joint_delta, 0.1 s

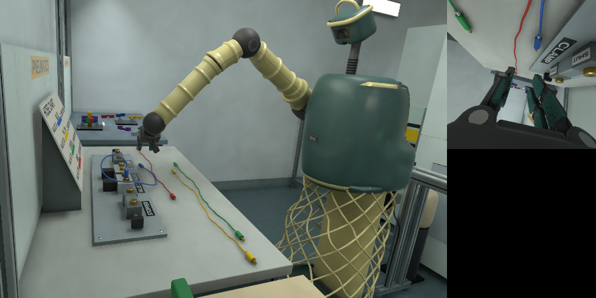R joints 123 -12 -5 82 -52 -64 -47, 856 -325 111, -3 -83 -56, 100 -5 2, 36. Torso joints 629. Camera 1125 1015 448, -43 -87 -24, -90 42 10

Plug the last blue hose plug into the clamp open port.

R477491489500485512507500
